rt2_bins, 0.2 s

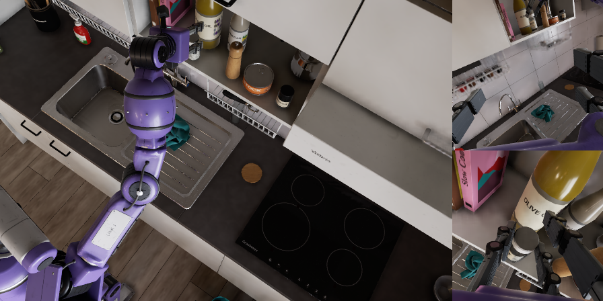R 738 -108 772, 82 10 -56, 26 -94 21, 38. L 274 269 654, 84 -54 -7, -55 -83 -9, 128. Camera 117 -558 1650, 39 17 -91, 55 -83 8

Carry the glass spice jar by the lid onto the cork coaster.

0 128 128 129 128 128 128 198 128 128 128 128 128 128 0
